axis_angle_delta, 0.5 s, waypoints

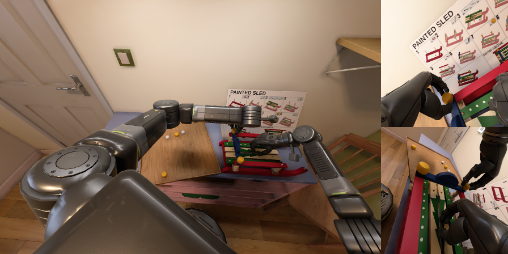R 527 -49 79, 1 1 -100, -1 100 1, 16, tips 15 32 124, 24 63 125, 6 63 125, -10 40 66, -22 39 59. L 538 95 149, 0 0 -100, -85 -53 0, 24, tips 15 -26 125, 24 -65 125, 6 -64 126, -10 -40 66, -21 -39 60. Base. Head 34 49. Camera 55 45 658, 54 37 -75, 57 -82 0

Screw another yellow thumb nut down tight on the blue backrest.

right position: -0.3 -0.4 -1.7; rotation: -0.21 0.98 -0.03 0.5; gripper: 2.8; thumb: -0.3 -1.2 0.2; index: 0.0 0.1 0.1; middle: 0.1 0.0 0.0; ring: 0.0 0.0 0.0; little: 0.0 0.0 -0.1
left position: 0.0 0.0 -0.1; rotation: 0.00 0.01 -1.00 60.7; gripper: 0.6; thumb: 0.1 -2.1 -0.6; index: -0.1 1.0 -0.3; middle: 0.0 1.0 -0.5; ring: 0.0 0.0 -0.4; little: 0.1 0.0 -0.3
base: 0.0 0.0 0.0
head: -0.1 0.0
